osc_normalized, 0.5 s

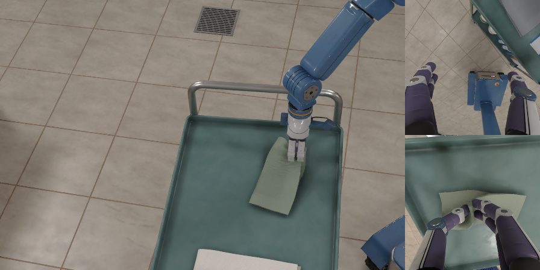R 583 -287 873, 8 7 -99, 67 73 10, 3, tips 0 -13 146, 12 6 147, -12 9 147. L 659 225 826, 0 0 -100, 0 -100 0, 126, tips 0 75 145, 12 -74 147, -12 -74 147. Camera 1274 558 2261, -29 -57 -77, -85 52 -7

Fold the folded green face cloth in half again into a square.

[-0.014, -0.024, 0.115, 0.000, 0.000, 0.000, 1.00, 0.000, 0.000, 0.000, 0.000, 0.000, 0.000, 0.000, 0.000, 0.000, 0.000, 0.000, 0.000, 0.000, 0.000, 0.000, -1.00, 0.000, 0.000, 0.000, 0.000, 0.000, 0.000, 0.000, 0.000, 0.000]
